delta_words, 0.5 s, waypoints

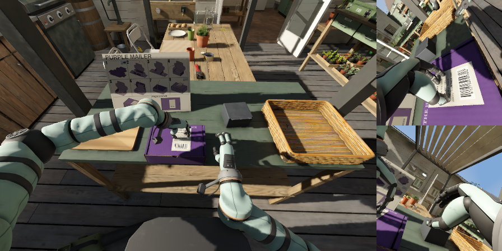R 102 426 267, -13 56 82, 21 -79 57, 37, tips 13 15 104, 18 65 105, 3 64 105. L -28 490 343, 5 100 2, -90 5 -42, 35, tips 7 -15 104, 23 -67 108, 2 -59 107. Base. Head 0 45. Camera 579, 0 78 63, 100 0 0

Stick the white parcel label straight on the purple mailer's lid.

R right 49 up 19 away 19 cw 1 tipleft 1 open 3t500498500i500501500m500501500 L right 1 down 5 near 2 ccw 19 open 45t504523499i496480497m502465496 B500501500 E501500
